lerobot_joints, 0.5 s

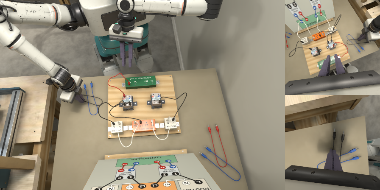R joints -28 142 -8 134 -74 30 171, 304 -341 19, 0 0 -100, -80 60 0, 2. L joints 112 9 -76 119 -85 91 -99, 319 -59 239, 33 -19 -93, -52 -86 -1, 19. Torso joints 305. Base. Camera 780 -145 930, -38 13 -91, 36 93 -2
{"right_j1.pos": -27.6, "right_j2.pos": 141.7, "right_j3.pos": -7.9, "right_j4.pos": 133.6, "right_j5.pos": -74.4, "right_j6.pos": 29.9, "right_j7.pos": 171.1, "right_grip.pos": 1, "left_j1.pos": 112.1, "left_j2.pos": 9.3, "left_j3.pos": -76.4, "left_j4.pos": 118.8, "left_j5.pos": -84.7, "left_j6.pos": 90.8, "left_j7.pos": -99.1, "left_grip.pos": 14, "t1.pos": 305.5, "forward.pos": 0.0, "left.pos": 0.0, "turn_left.pos": 0.0}

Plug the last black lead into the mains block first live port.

{"right_j1.pos": -8.7, "right_j2.pos": 134.4, "right_j3.pos": -7.8, "right_j4.pos": 135.0, "right_j5.pos": -65.2, "right_j6.pos": 48.6, "right_j7.pos": 149.3, "right_grip.pos": 0, "left_j1.pos": 112.4, "left_j2.pos": 4.4, "left_j3.pos": -84.3, "left_j4.pos": 109.0, "left_j5.pos": -98.0, "left_j6.pos": 88.6, "left_j7.pos": -92.4, "left_grip.pos": 49, "t1.pos": 305.3, "forward.pos": 0.0, "left.pos": 0.1, "turn_left.pos": 0.0}
